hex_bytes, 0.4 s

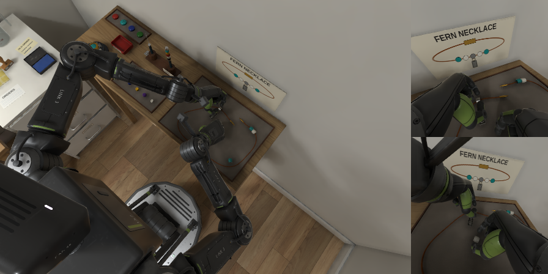R 1 867 318, -20 90 38, 87 0 49, 14, tips 15 26 124, 15 67 125, 6 43 75, -10 40 66, -22 39 60. L 48 856 389, 36 88 -32, -65 -1 -76, 6, tips 18 -32 106, 18 -62 108, 6 -43 74, -10 -40 66, -22 -39 60. Base. Camera 1795, -1 95 30, 100 1 0

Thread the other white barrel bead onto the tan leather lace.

7BF80F87C800800800D8B8008008008008008008008008008008008008008008008048067FE800800800EFE800800800800800800800800800800800800800800800800800800
